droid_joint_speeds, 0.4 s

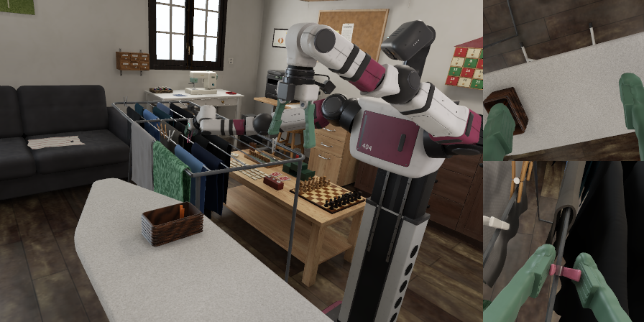R joints 29 62 31 3 -58 -108, 324 -822 992, -8 -80 -59, -99 10 0, 18. L joints 114 6 6 -156 115 -159, 527 -14 1218, 0 0 -100, 0 100 0, 100. Torso joints 772. Camera 1081 482 1413, -60 -72 -34, -79 61 8

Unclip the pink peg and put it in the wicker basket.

[-0.29, 0.11, 0.58, 0.19, -0.37, 0.09, 1.00, 0.00, 0.00, 0.00, 0.00, 0.00, 0.00, 0.00, 0.000]
